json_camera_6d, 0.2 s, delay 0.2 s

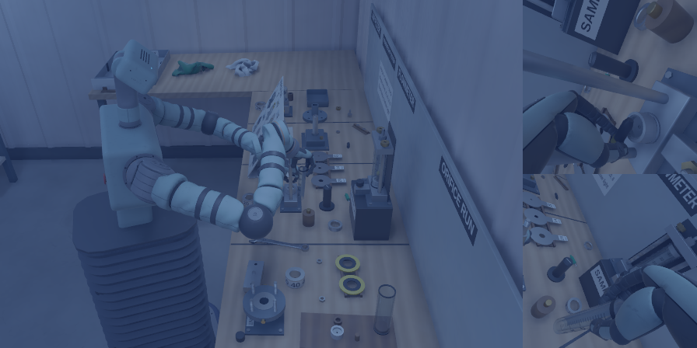R 129 -1 1566, 4 83 56, 89 -28 36, 17, tips 13 24 104, 20 53 105, 5 54 105. L 112 25 1859, 8 58 81, -99 -4 12, 3, tips 13 -27 104, 13 -50 106, 5 -37 58. Base. Camera 1148, -4 -83 -56
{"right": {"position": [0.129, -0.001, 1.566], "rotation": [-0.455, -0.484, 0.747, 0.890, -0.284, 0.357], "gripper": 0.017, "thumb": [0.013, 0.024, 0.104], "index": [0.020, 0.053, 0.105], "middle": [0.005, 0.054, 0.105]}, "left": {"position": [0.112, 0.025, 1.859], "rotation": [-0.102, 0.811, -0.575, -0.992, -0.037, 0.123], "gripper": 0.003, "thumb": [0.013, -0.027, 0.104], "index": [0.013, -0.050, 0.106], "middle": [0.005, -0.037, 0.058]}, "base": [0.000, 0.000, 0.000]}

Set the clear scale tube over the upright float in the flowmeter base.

{"right": {"position": [0.129, -0.001, 1.566], "rotation": [-0.455, -0.484, 0.748, 0.890, -0.284, 0.357], "gripper": 0.002, "thumb": [0.014, 0.034, 0.102], "index": [0.019, 0.049, 0.104], "middle": [0.005, 0.048, 0.103]}, "left": {"position": [0.112, 0.024, 1.857], "rotation": [-0.102, 0.812, -0.575, -0.992, -0.038, 0.123], "gripper": 0.000, "thumb": [0.013, -0.032, 0.103], "index": [0.014, -0.045, 0.104], "middle": [0.005, -0.036, 0.058]}, "base": [0.000, 0.000, 0.000]}
